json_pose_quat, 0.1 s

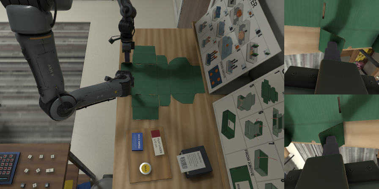R 248 -103 839, 0 34 -94, 0 -94 -34, 0. L 250 97 839, 0 -35 -94, 0 -94 35, 0. Base. Camera 316 -733 1831, 2 51 -86, 100 -1 1
{"right": {"position": [0.248, -0.103, 0.839], "rotation": [0.174, -0.985, 0.001, 0.000], "gripper": 0.000}, "left": {"position": [0.250, 0.097, 0.839], "rotation": [0.176, 0.984, -0.002, -0.001], "gripper": 0.000}, "base": [0.000, 0.000, 0.000]}

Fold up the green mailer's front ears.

{"right": {"position": [0.249, -0.081, 0.823], "rotation": [0.127, -0.992, 0.001, 0.003]}, "left": {"position": [0.250, 0.075, 0.823], "rotation": [0.125, 0.992, -0.002, 0.000]}}
